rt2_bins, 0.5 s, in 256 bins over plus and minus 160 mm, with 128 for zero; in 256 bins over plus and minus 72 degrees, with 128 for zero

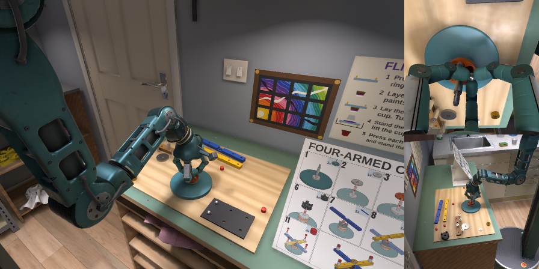R 405 109 64, 0 0 -100, -98 20 0, 9, tips 0 -12 136, 11 6 136, -11 6 136. Base. Camera 115 -361 547, 51 70 -50, 80 -59 -1

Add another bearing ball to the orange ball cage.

0 130 130 117 128 128 130 255 128 128 128 128 128 128 128 128 128 128 128 128
